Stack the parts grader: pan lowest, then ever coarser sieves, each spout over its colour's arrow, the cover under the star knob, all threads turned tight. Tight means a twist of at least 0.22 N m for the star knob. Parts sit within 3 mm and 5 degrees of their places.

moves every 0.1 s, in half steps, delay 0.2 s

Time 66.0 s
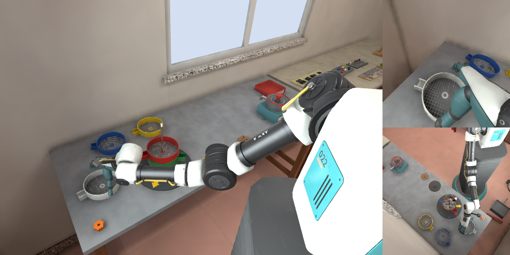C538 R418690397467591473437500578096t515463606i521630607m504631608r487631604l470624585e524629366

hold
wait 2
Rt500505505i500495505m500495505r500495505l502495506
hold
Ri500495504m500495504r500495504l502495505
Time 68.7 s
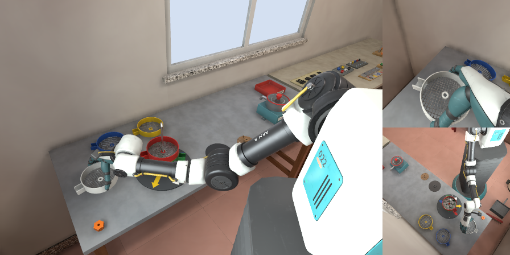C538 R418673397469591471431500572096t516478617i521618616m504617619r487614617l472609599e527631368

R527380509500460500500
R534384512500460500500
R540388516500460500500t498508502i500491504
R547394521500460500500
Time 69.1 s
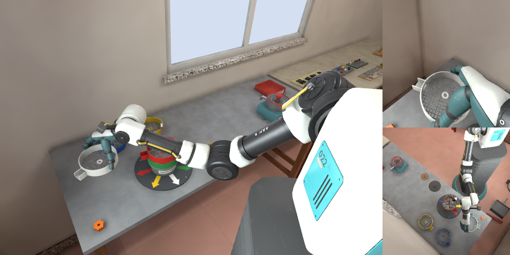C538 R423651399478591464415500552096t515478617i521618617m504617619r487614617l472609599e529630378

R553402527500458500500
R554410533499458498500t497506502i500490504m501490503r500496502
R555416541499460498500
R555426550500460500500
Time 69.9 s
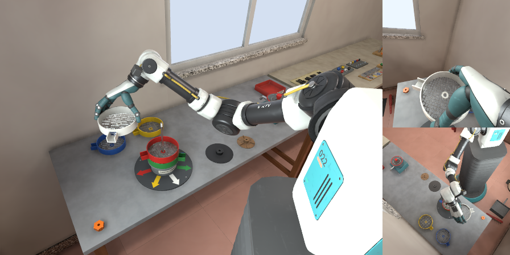C538 R443622416501591458400500498096t515478617i521618617m504617620r488613618l472609599e535612411

R580516526500462500500
R586512512500462500500
R588506503500462500500
R588502503499462498500
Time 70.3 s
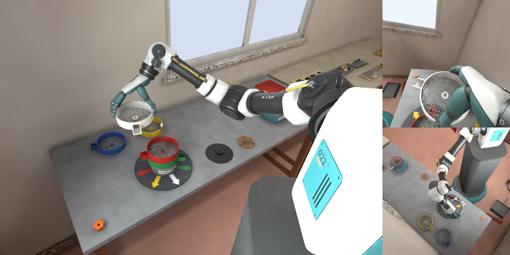C538 R458625423512591460404500471096t515478617i521618617m504617620r488613618l472609599e545606421

R581496507499464498500
R569492510500468500500
R543492505500480500500
hold
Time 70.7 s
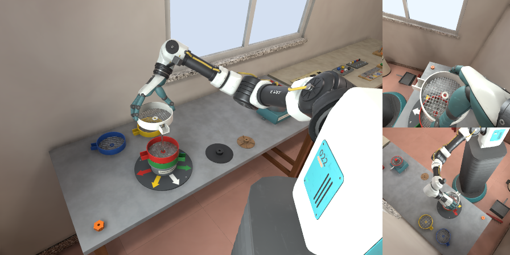C538 R474625425521591464414500448096t515478617i521618617m504617620r488613618l472609599e555600428

hold
R499496498
hold
R501502498500498500500
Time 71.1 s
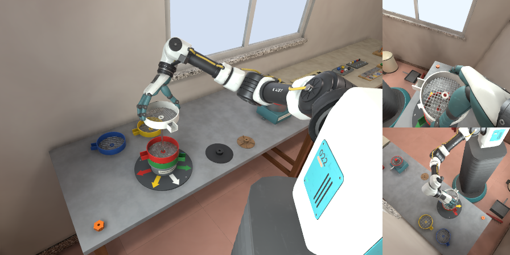C538 R476625425523591465416500445096t515478617i521618617m504617620r488613618l472609599e556599429

R500514494t498506502r501493502
R500522492
R500522494
R501518496
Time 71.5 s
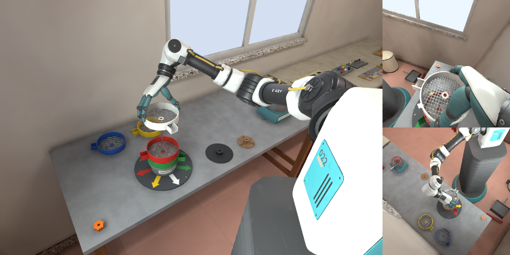C538 R476627425523591465417500444096t516478617i521618617m504617620r488613618l472609599e556600428

R501518498
R503514497
hold
hold
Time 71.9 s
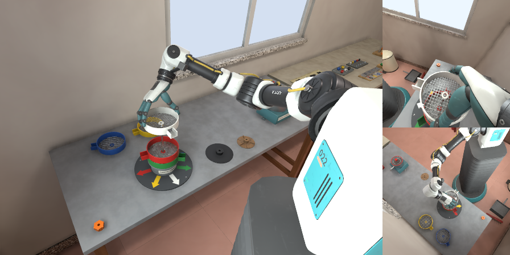C538 R476632425523591465417500445096t516478617i521617617m504617620r488613618l472609599e556602427

hold
R501532498
R501568498500498500500
R501590498
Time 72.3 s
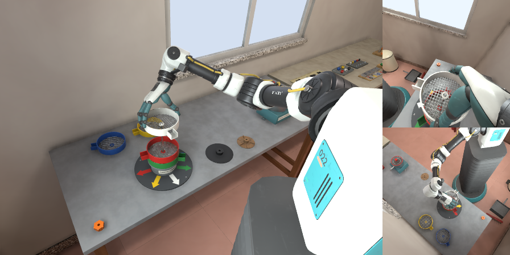C538 R476634425523591465417500445096t516478617i521617617m504617620r488613618l472609599e556603426

R499588498
R499584498
R501576498
R501554498
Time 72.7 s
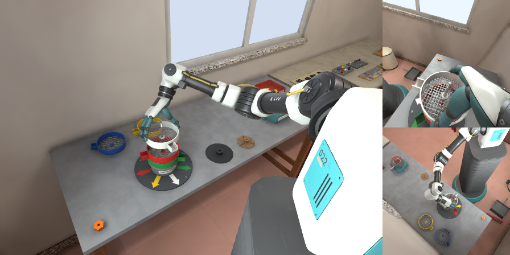C538 R476651425524590464417500444096t516478617i521617617m504617620r488613618l472609599e555609422

R503532497
R501510498
hold
hold
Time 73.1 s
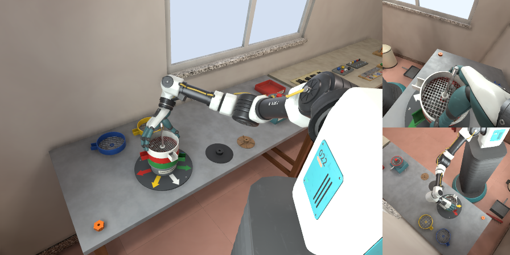C538 R476661425523591464417499444096t516478617i521618617m505617620r488613618l472609599e552614418

Rt501505502i499492503m501493502r500496502
R501496498t498502501i500497501m500498501r500499501
Rt497499499i500501499m500501499r500501499l500501499
Rt501497498i500503497m500503497r500503497l500503498
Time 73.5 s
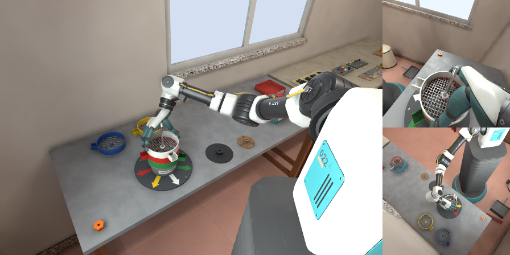C538 R476661425523591464417499444096t518477617i521618617m505617620r488613618l472609599e552614418

Rt501495496i500505496m500505496l500505496
Rt500488489i500511490m500510490r500518485l498514486
Rt497489489i500510492m499510491r500516488l498512488
Rt498494494i499506495r500511491
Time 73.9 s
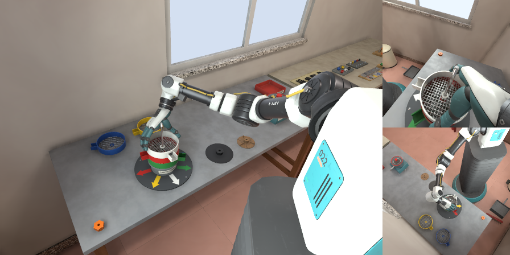C538 R476661425524591465417500444096t518473614i522622613m505622616r488616615l472613596e552614418

Rt499498498
R503474497l499503497
R501440498
R498422507502508499500
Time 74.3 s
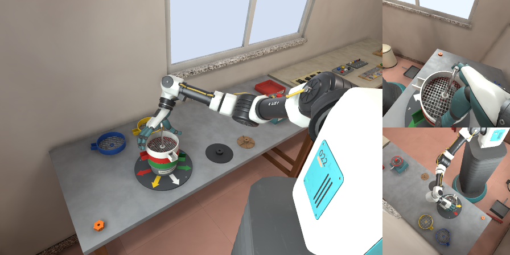C538 R476661425524591465417500444096t515464606i521630606m504630608r488631604l470624585e552614418

R489430522500522500500
R482448532500532500500
R474462534500538500500
R469472531500540500500
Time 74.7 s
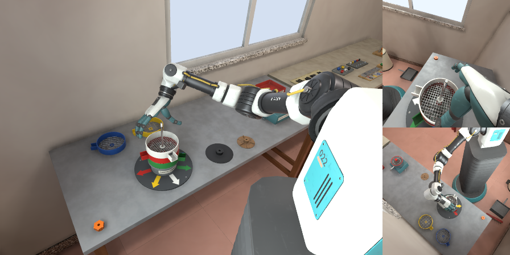C538 R474647429519591462411500455096t515463606i521630606m504630608r488631604l470624585e556608424

R470478527501540502500
R470480520501538502500
R472478518501538502500
R471480514500540500500
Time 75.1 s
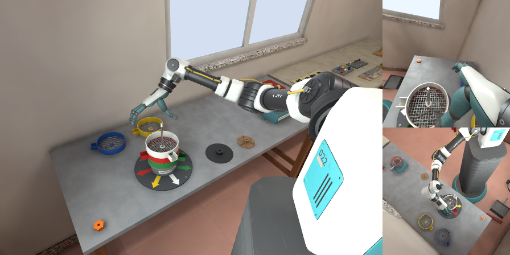C538 R468643434510591459403500477096t515463606i521630606m504630608r488631604l469624585e557606425

R472482512500540500500
R473482507500540500500
R475482507500538500500
R474482505500540500500
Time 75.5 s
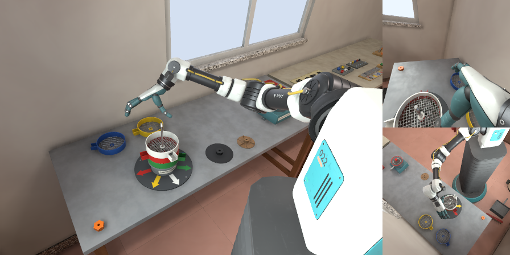C538 R461639437498591458400500505096t515463606i521630606m504630608r488631604l469624585e560606426

R474482503500540500500
R475482500502540501500
R479482499502538499500
R479482497500538500500
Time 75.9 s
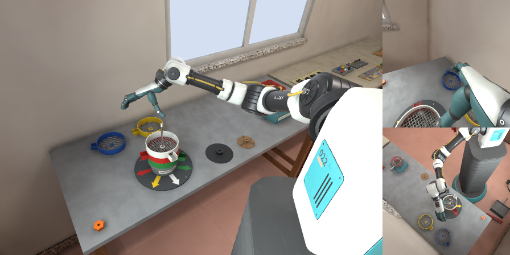C538 R456636439487591460405500532096t515463606i521630606m504630608r488631604l469624585e560608425

R478482496500540500500
R480482493500540500500
R481482491501540502500
R482482488501540502500
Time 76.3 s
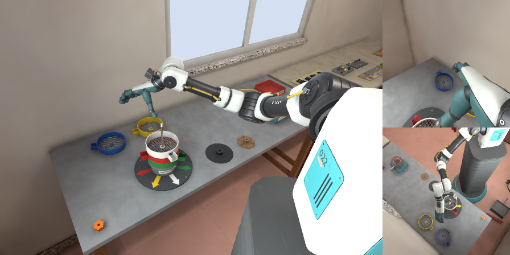C538 R450633439475591466419500559096t515463606i521630606m504630608r488631604l469624585e556614419

R484482488500538500500
R488482485500538500500
R491484482502538499500
R496486476502540499500
